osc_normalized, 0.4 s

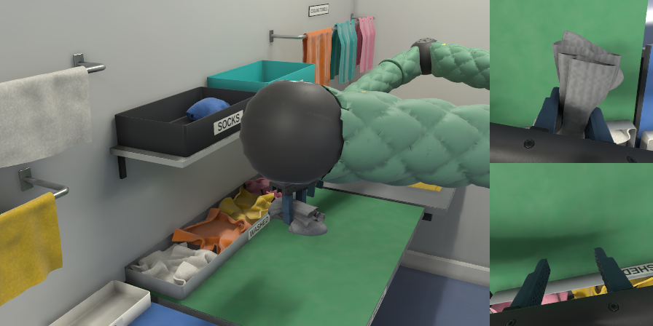R 688 -145 103, 9 0 -100, 0 100 0, 60. L 605 206 183, 0 -1 -100, 32 95 -1, 29. Base. Camera 206 1148 684, 46 -82 -34, -88 -48 -1

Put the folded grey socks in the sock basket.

[0.000, 0.000, 0.000, 0.000, 0.000, 0.000, -0.09, 0.104, 0.066, 0.501, -0.002, -0.001, 0.127, 0.49, 0.000, 0.000, 0.000]
